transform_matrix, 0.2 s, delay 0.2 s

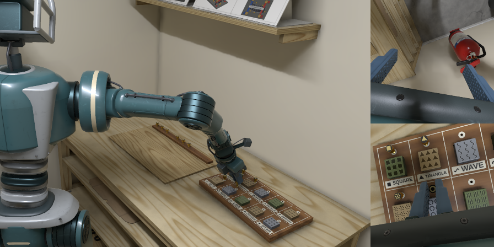R 147 -685 946, 25 -43 -87, -86 -50 0, 12. L 316 156 1373, 0 0 -100, 0 100 0, 110. Base. Camera -1032 -379 1688, 91 -8 -41, -7 -100 5
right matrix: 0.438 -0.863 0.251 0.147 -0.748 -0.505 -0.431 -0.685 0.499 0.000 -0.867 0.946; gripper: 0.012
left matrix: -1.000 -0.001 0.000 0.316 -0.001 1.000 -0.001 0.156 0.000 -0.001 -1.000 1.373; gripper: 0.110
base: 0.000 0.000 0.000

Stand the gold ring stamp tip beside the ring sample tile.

right matrix: 0.437 -0.864 0.250 0.147 -0.748 -0.504 -0.431 -0.685 0.499 0.001 -0.867 0.943; gripper: 0.007
